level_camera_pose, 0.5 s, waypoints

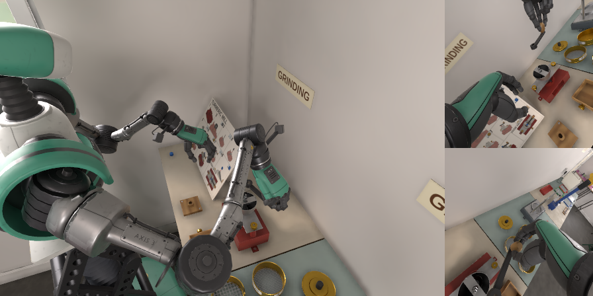R 135 606 496, -3 99 15, 64 13 -75, 18, tips 15 31 124, 23 64 125, 6 64 125, -10 42 56, -22 41 51. L -85 620 694, 14 99 -1, -99 14 6, 35, tips 15 -22 124, 24 -72 125, 6 -72 125, -10 -40 66, -22 -39 60. Base. Camera 906, -1 64 77, 100 2 0
R534652374497599515564513425018t500500500i500500500m500500500r500500500l500500500 L479655424514599499401514506035t500500500i500500500m500500500r500500500l500500500 B500500500

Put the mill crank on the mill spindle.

R524663379502600503532502405002t502519493i498488496m500492497l501499501 Lt500501500l500499499
